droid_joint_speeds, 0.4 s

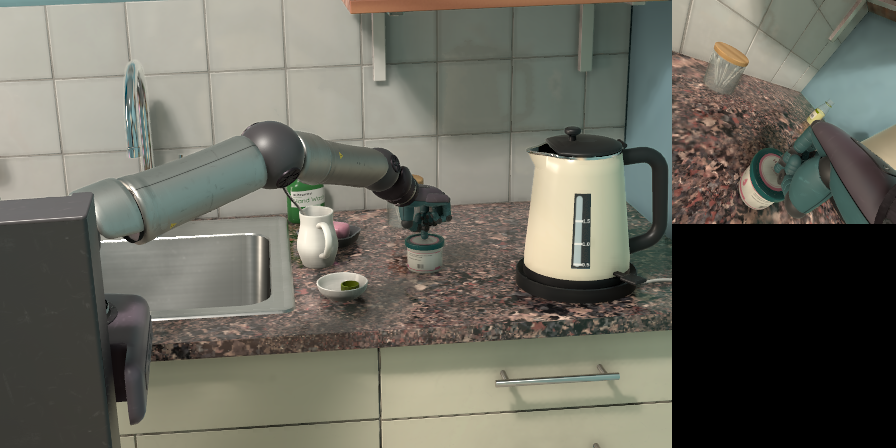R joints 57 82 38 32 -62 22 31, 640 -602 255, 21 -17 -96, 62 -74 26, 0, tips 21 44 80, 18 48 125, 6 43 74, -10 40 66, -23 39 60. Torso joints 872. Camera -1260 -211 920, 94 -11 -31, -13 -99 -3

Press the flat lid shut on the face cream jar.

[-0.01, 0.03, 0.00, -0.04, 0.01, 0.01, -0.03, 1.00, 0.000, 0.000, 0.000, 0.000, 0.000, 0.000, 0.000, 0.000, 0.000, 0.000, 0.000, 0.000, 0.000, 0.000, 0.000, -0.001]
